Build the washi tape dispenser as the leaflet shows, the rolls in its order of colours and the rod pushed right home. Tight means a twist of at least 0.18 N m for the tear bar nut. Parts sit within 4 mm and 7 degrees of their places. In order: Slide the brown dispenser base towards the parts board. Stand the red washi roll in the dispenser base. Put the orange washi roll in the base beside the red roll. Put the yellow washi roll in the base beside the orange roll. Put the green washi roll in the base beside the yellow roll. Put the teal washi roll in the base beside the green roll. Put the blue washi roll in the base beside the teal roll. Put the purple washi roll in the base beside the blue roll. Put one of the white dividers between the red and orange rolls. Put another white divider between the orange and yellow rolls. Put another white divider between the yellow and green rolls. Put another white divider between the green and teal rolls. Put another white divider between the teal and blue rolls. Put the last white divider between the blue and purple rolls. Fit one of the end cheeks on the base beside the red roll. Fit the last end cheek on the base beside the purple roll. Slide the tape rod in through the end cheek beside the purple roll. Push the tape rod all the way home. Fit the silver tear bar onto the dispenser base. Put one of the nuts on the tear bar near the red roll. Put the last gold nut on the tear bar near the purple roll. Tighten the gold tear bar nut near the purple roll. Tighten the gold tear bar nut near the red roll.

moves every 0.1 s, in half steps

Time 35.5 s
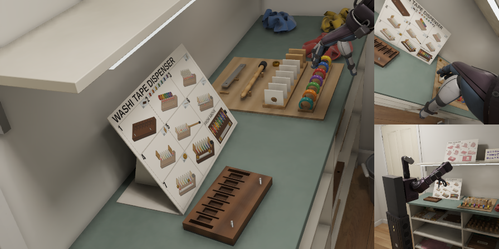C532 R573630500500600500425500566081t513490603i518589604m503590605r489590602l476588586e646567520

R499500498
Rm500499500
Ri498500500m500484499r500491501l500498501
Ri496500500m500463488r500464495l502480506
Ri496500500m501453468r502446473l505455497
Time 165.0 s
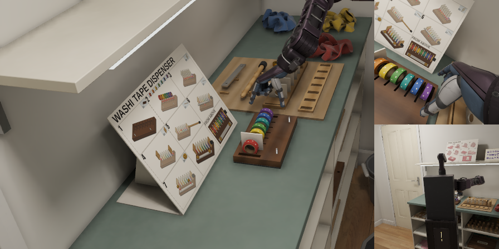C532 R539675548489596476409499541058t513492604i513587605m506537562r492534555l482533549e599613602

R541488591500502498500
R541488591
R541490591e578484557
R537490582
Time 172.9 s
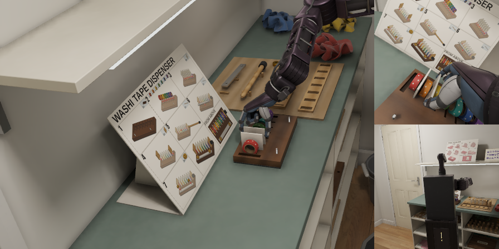C532 R525680515490597476408500538037t513506605i513574605m506538553r491534548l482534543e584618573

hold
Rt500508500i500492500r500501500
R500498498t500501500i500499500r500500499
Rt500498500i500502500r500499500
R501496496t500496500i500504500r500499500
R503484497t500491500i500509500m500499502r500500501l500500501
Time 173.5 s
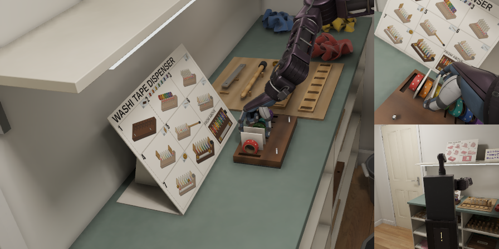C532 R525679515490597476408500539042t513503605i513577605m506538553r492534548l482534543e584618573

R504470501t500487499i500511499m500499505r500501504l500500503
R512464524t500490499m500498506r500500504l500499502e507472529
R523466547m500499506l500499504e516472550
R533480571t500499500m500500505r500500502e528480569
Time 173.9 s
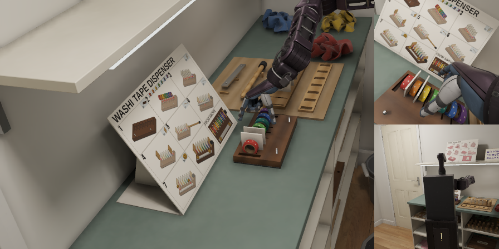C532 R528672522489597476408499539058t513491604i513587604m506536560r492534552l482533547e585613579

R540494587500502498500r500500502l501500503e539490580
R542498593e550490587
R542498593500502500500r500500502e555492582
R543498591l500500501e562492580
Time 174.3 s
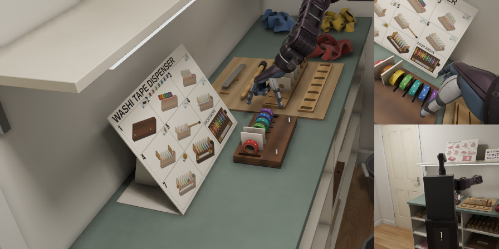C532 R537672542489597476408500540058t513491604i513587604m506536562r492534554l482533549e596611597

R543498591r500500502e567492575
R542500593500502498500e573494570
R543500591e575492563
R543500591502502500500e580494558
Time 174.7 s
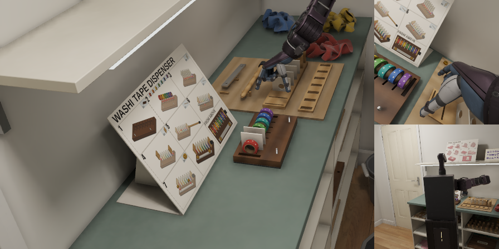C532 R546672563489597476409500541058t513492604i513587604m506537562r492534556l482533550e611610612

R543498591502502500500e584494552
R541500589
R537498582500502500500
R529498563
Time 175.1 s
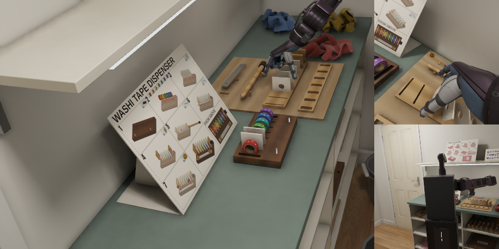C532 R554672582489597477409499542058t513492604i513587604m506537562r492534556l482533550e629609622

R517500537
R508500517
hold
hold
hold
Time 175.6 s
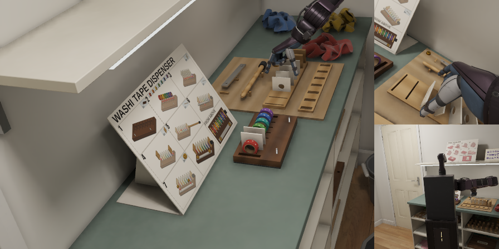C532 R556672586489597477409499542058t513492604i513587604m506537562r492534556l482533550e634609624

hold
hold
R499534498t500514501i500485501
R498562500500502498500
R498548500i500487500
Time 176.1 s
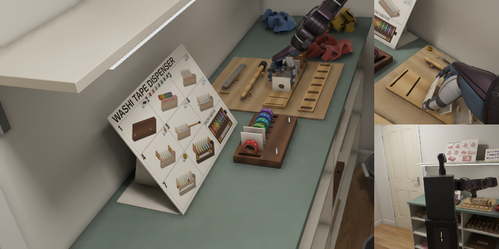C532 R555680586490597477410500543040t513503605i513574605m506537562r492534556l482533550e632612623

R500516498t500507499i500497500
Rt500501500i500498500
Rt500506500i501492500m500500499r500500498l500500499
Rt500510500i501485499m500500497l501500498
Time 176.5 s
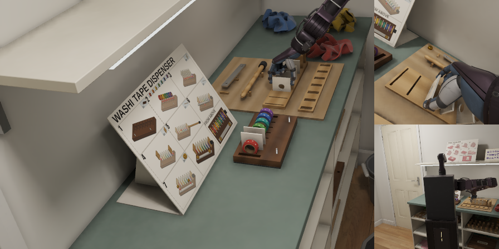C532 R555681586489597477410500543038t513504605i513573605m506537561r492534555l482533549e632612623

Rt500512500r500500497
Rt501515499i501484499m500500497l501500498
Rm500500497r500500498l500500498
Rr500500498l500500498
Rm500500497r500500498l500500498
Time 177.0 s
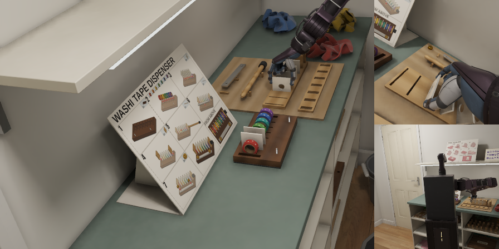C532 R555681586489597477410500543037t513505605i513572605m506537557r492534552l482533547e632612623

R500496498
R500490498m500500498r500500498l500501498
R500482498
R499476496m500501498r500500498l500501498e503484503
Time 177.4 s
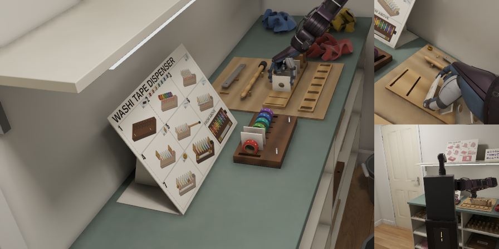C532 R555679586489597477410500543037t513505604i513572605m506537555r492534549l482534544e632612623

R495478486500500502500
R489484472
R477484446500498502500r500501499l500501499
R467478428501498504500
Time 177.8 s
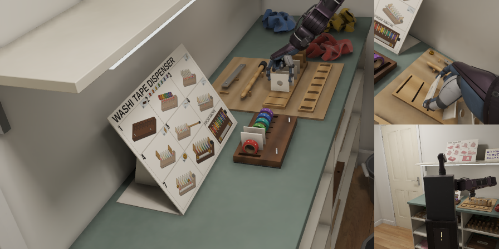C532 R553675580488597477409499543038t513504604i513572605m506538553r492534548l482534543e628610622

R462474414500498506500
R459472409500498506500e427492461
R459472409500498506500r499501499e427492454
R459472411500498506500e432494452
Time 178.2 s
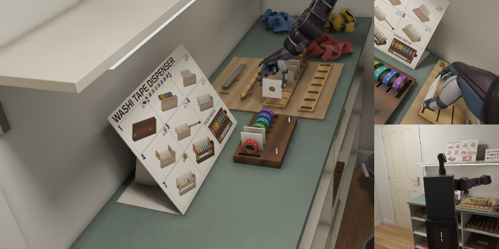C532 R544669561484596477409495541038t513504604i513572605m506538553r492535547l482535543e612609613

R461472410499498506500e433494446
R461472411500498506500e435490440
R459470409500498506500
R459470409500498506500
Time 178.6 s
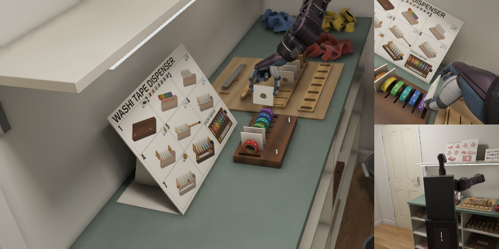C532 R534664542481595477409491540038t513504604i513572605m506538553r491535547l482535542e598608600

R463472412500498506500
R466478417500498506500e457496435
R473498435499498506500e466500446
R483524461e482518464
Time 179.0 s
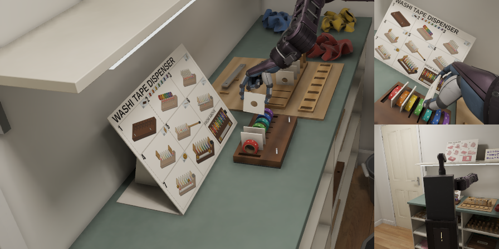C532 R527660525477595476409488539038t513504604i513572605m506538553r491535547l482535542e588607586

R494554482e489538477
R500574494e497548487
R502564499e500542492
R502542499e501526496
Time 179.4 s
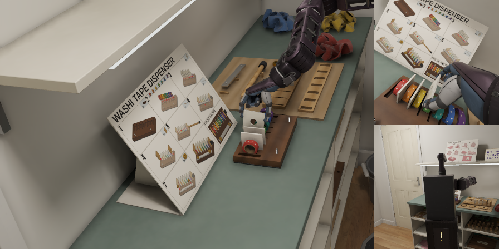C532 R526672523477594476409488539038t513504604i513572605m506538553r491535547l482535542e587616583

R502520499
hold
hold
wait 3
R502500499502500500500
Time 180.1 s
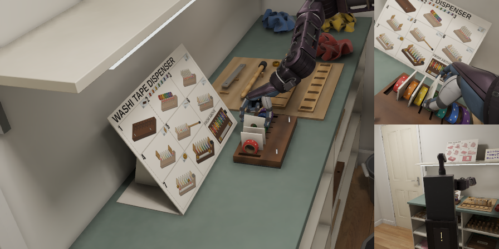C532 R526676523477594476409487539038t513504604i513572605m506538553r491535547l482535542e587617582

R503500497504502501500
R505502495
R505502495
R507502496
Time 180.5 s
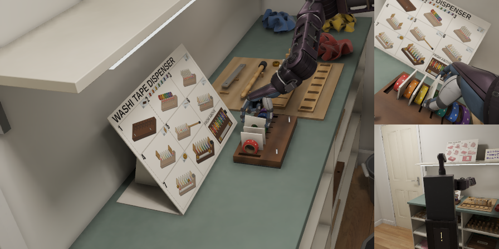C532 R526676523476595477409487539038t513504604i513572605m506538553r491535547l482535542e587618582

R509500496
R509500498
R509500498
R507500496
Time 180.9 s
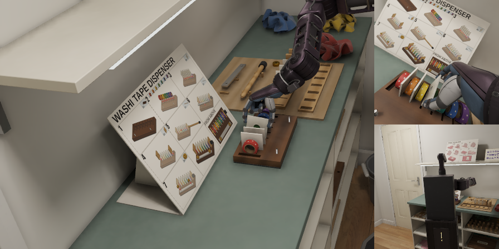C532 R528677522476595477409487539038t513504604i513572605m506538553r491535547l482535542e587618582

R506500493
R506500491501500496500
R504502493501500494500
R500504494502500490500
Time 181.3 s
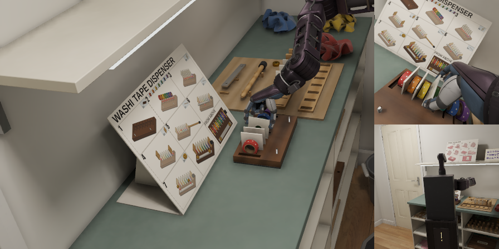C532 R528677521479595478409489539038t513504604i513572605m506538553r491535547l482535542e587618581

R495504497502500486500
R492504498500500484500
R494504499497500487500
R496506499498500493500
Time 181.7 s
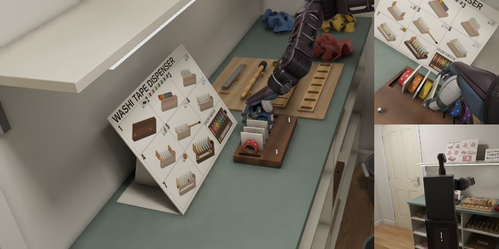C532 R527679521489597477408499539038t513505604i513572605m506538553r491535547l482535542e586617579

R500510500
R502508499
R502504499500500500500
hold
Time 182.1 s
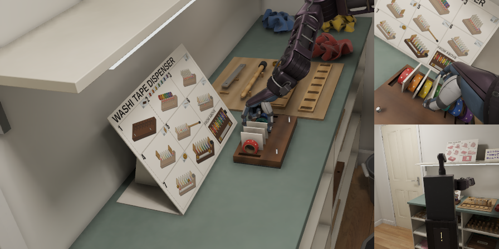C532 R527680522490597477408499539038t513505604i513572605m506538553r491535547l482535542e586618579

hold
R500498498t501512500i500488499r500501500
Rt500505500i500495500
Rt500499500i500501500r500499500
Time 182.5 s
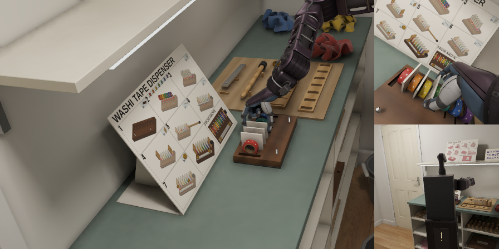C532 R527680522490597477408500539039t513504604i513572605m506538553r491536547l482535542e586618579

R503496497t500497500i501503500r500499500
R504484499t500495500i500505500e499482504
R506474508t500487499i500514499m500499504r500499502l500499501
R516478533500502500500t500490499i500512499m500500505r500499505l500498504
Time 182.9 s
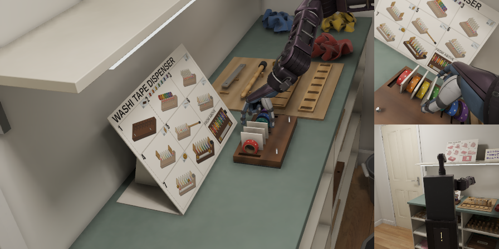C532 R528677523490597477408499539054t513494604i513583605m506537555r491534548l482535543e586615580

R529486563m500500505r500499504l500499503
R539492582t500499500m500500505l501499505
R543494591m500499504r500501503e550486579
R544494594l501499503
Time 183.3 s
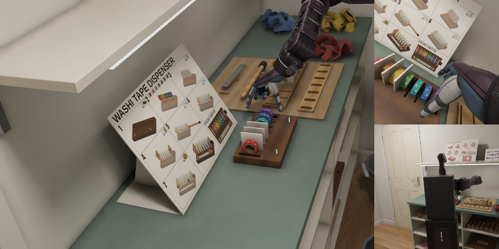C532 R536675542489597477408499540058t513491604i513587604m506536561r492534553l482533548e595613596

R545494592500502498500m500500502r500501503
R545494592r500500502l500500501
R544494594e579486570
R544494594500502500500r500499501e583488563
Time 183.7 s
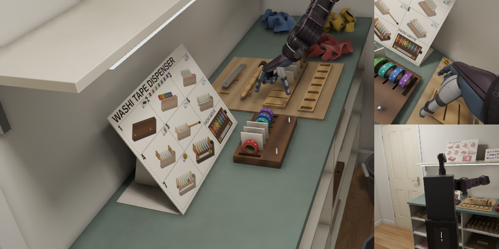C532 R545674563489597477409500541058t513491604i513587604m506537562r492534555l482533550e610611612

R542494593e585490555
R542494593e587492547
R543494591e590492542
R543494590e587494533
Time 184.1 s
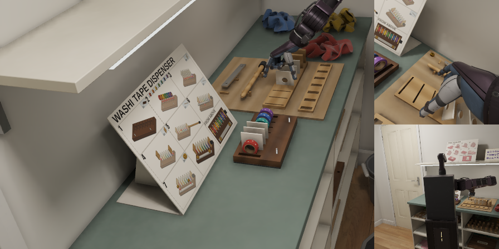C532 R555673583489597477409500541058t513491604i513587604m506537562r492534555l482533550e629609622

R538494584500502500500
R527496563
R517498539
R508498517
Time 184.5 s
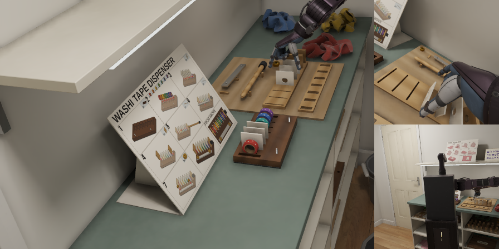C532 R560672596489597477409500542058t513491604i513587604m506537562r492534555l482533550e643609626

hold
hold
hold
R500500498
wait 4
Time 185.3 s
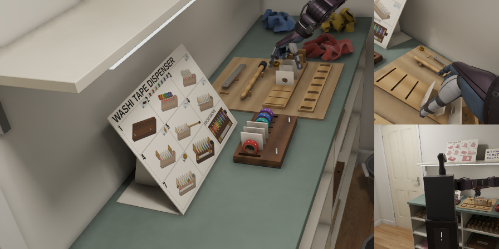C532 R560672596489597477409500542058t513491604i513587604m506537562r492534555l482533550e643609626

R500532498t500514501i500484501
R499562498
R500548498t500512500i500487500
R500516498t499508499
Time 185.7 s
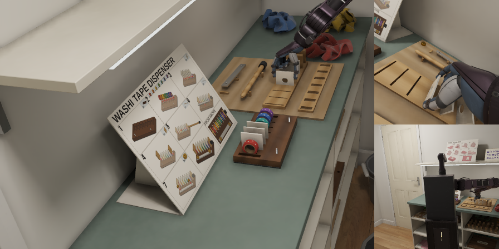C532 R560681596489597477409500542039t513503605i513573605m506537562r492534555l482533550e641611626

Rt500501500i500496500
Rt500506500i500491500m500500498r500500498l500500499
Rt501511501i501485500m500500497l501500498
Rt501512500r500500497
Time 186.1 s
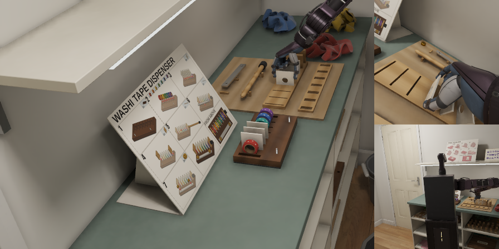C532 R560681596489597477409500542038t513504605i513572605m506537560r492534554l482533548e641611626

Rt500515500i501483499m500500497l501500498
Rt500515499m500500497r500500498l500500498
R500496498r500500498l500500498
R500492498m500500497r500500498l500500498
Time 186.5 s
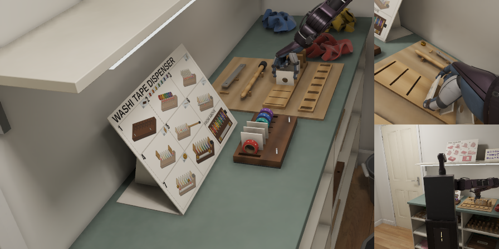C532 R560681596489597477409500542037t513504605i513572605m506537557r492534551l482533546e641611626

R500482498
R499474496m500500498r500500498l500501498
R494478484m500500498r500500498
R488482468500500502500
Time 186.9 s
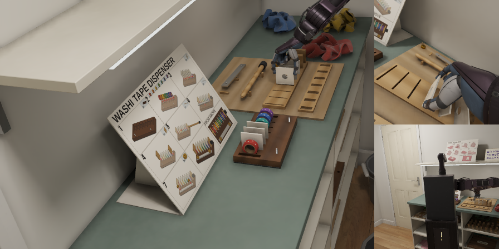C532 R559676594489597477409500542038t513504604i513571606m506537554r492533549l482534544e641610626

R474478442499498504500e459490491
R465474421501498504500m500501499r500501499l500501499
R457468409501498504500
R458468405500498506500
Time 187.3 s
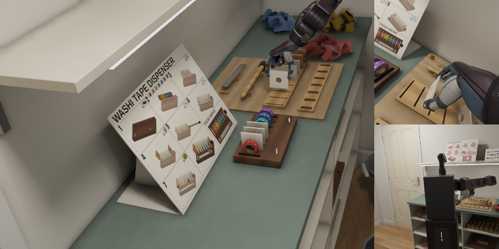C532 R551670577486596477409497541038t513504604i513571606m506538553r492534548l482535543e629609622

R458468405500498506500
R458468405500498506500r500501499
R458468407500498506500e422488451
R458468405500498506500e425484446
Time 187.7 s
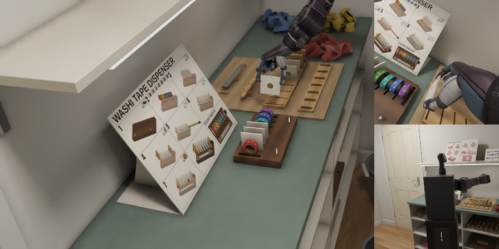C532 R541664557482596477409492540038t513504604i513571606m506538553r492535547l482535543e611607613

R458468405500498506500e427490438
R458466405500498506500
R459468409499498506500e439486431
R463474412499498506500
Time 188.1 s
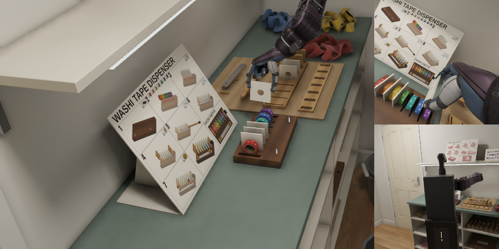C532 R532657537478595477408489538038t513504604i513571606m506538553r492535547l482535543e596605598

R471500435501500504500
R482534458501500504500
R494568482
R500586494e495550488
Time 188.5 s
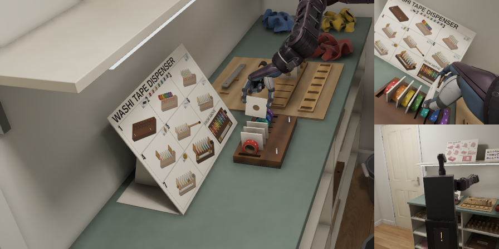C532 R528667529477594477409487538038t513504604i513571606m506538553r492535547l482535543e590610590

R502572499
R502548499
R503522497
hold
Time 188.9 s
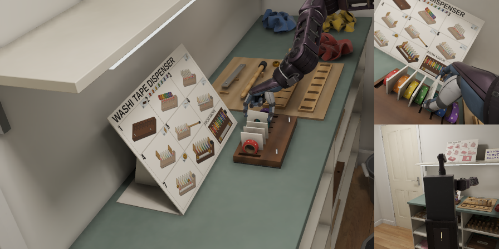C532 R528676529476594477409487538038t513504604i513571606m506538553r492535547l482535543e590617588

R502500499
hold
hold
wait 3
R500496498
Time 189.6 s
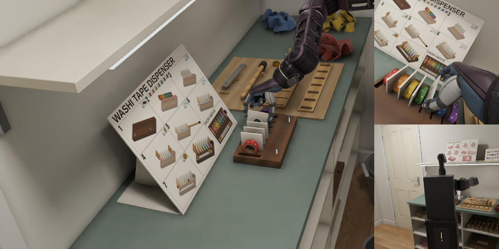C532 R529676529476594477409487538038t513504604i513571606m506538553r492535547l482535543e590617588

R499496496
R501496496
R505500497
R507502498
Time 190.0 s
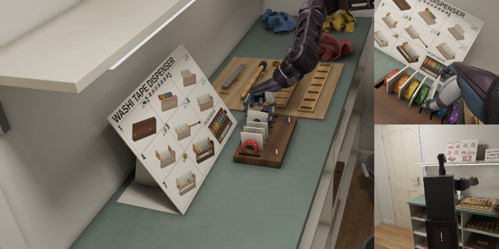C532 R529675529476594477409487538038t513504604i513571606m506538553r492535547l482535543e590617588

R509502498t502516499i501485498r499501500
R509500496
R507500496
R508500494
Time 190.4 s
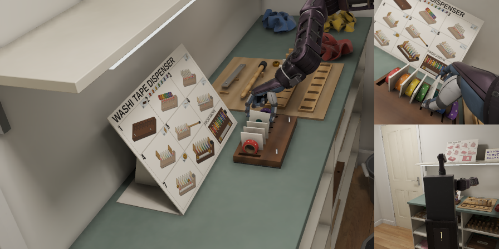C532 R530676529476594477409486538038t514504604i513571605m506538553r491536547l482535543e590617588

R508500494t500515500
R506500493501502496500
R502500492501502494500
R500502494502500490500
